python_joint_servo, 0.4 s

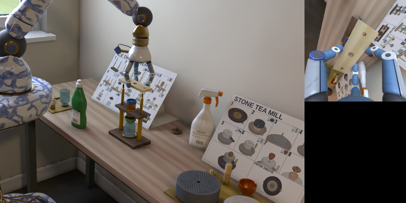R joints 20 28 -23 98 12 57 -48, 430 -289 936, -1 -1 -100, 100 0 -1, 55, tips 0 -41 147, 28 17 145, -28 17 145. Torso joints 494. Base. Camera -519 -1365 1441, 64 67 -37, 74 -67 8
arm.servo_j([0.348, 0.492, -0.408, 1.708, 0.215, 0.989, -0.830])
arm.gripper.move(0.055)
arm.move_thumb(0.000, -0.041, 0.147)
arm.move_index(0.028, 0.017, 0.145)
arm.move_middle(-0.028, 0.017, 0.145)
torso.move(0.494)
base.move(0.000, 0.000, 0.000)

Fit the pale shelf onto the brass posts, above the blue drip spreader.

arm.servo_j([0.357, 0.485, -0.408, 1.747, 0.215, 0.958, -0.845])
arm.gripper.move(0.040)
arm.move_thumb(0.000, -0.025, 0.143)
arm.move_index(0.025, 0.006, 0.144)
arm.move_middle(-0.026, 0.007, 0.143)
